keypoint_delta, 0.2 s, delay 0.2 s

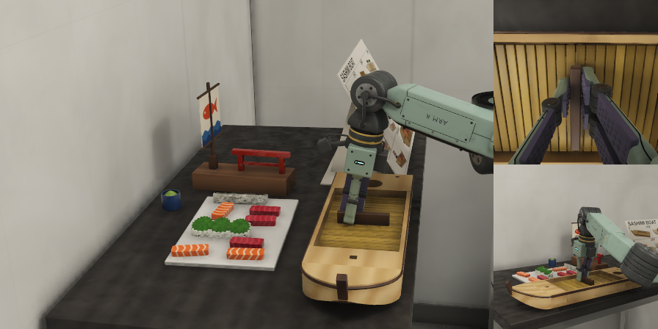R 172 590 1326, -17 98 4, 24 0 97, 11. Base. Camera 652, -2 34 94, 100 5 0

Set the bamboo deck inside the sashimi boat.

R500500500497500487503500513
